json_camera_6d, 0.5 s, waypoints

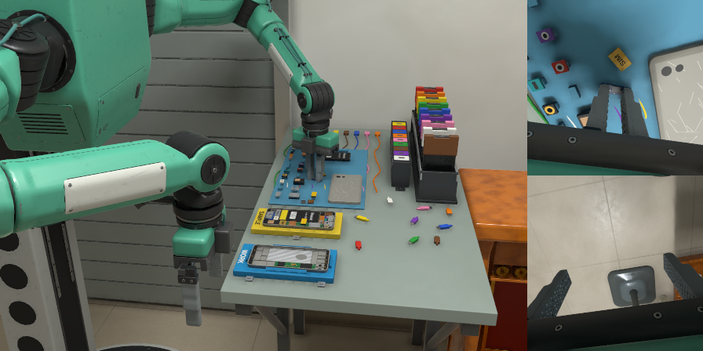R -85 170 883, 3 91 41, 18 -41 89, 110. L 133 0 1556, 2 91 41, 82 22 -53, 15. Base. Camera 666, -3 -91 -41
{"right": {"position": [-0.085, 0.170, 0.883], "rotation": [-0.983, -0.050, 0.176, 0.181, -0.411, 0.894], "gripper": 0.110}, "left": {"position": [0.133, 0.000, 1.556], "rotation": [0.578, -0.350, 0.737, 0.816, 0.221, -0.534], "gripper": 0.015}, "base": [0.000, 0.000, 0.000]}

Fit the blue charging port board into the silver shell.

{"right": {"position": [-0.085, 0.171, 0.883], "rotation": [-0.983, -0.051, 0.175, 0.181, -0.411, 0.894], "gripper": 0.110}, "left": {"position": [0.133, 0.001, 1.557], "rotation": [0.577, -0.350, 0.738, 0.816, 0.221, -0.534], "gripper": 0.009}, "base": [0.000, 0.000, 0.000]}
